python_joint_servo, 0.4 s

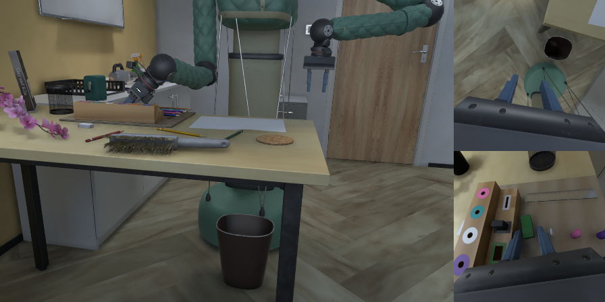R joints 2 -4 3 97 -47 -86 73, 662 -373 767, 15 -69 -70, -98 -21 0, 32. L joints 8 64 -53 135 41 -82 63, 383 292 842, 0 0 -100, 0 -100 0, 46. Torso joints 858. Base. Camera 1739 190 958, -95 -17 -27, -18 98 2
right.servo_j([0.041, -0.069, 0.044, 1.701, -0.825, -1.502, 1.271])
right.gripper.move(0.032)
left.servo_j([0.145, 1.113, -0.922, 2.348, 0.716, -1.433, 1.095])
left.gripper.move(0.046)
torso.move(0.858)
base.move(0.000, 0.000, 0.000)

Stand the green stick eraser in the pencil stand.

right.servo_j([0.041, -0.069, 0.044, 1.701, -0.827, -1.504, 1.270])
right.gripper.move(0.000)
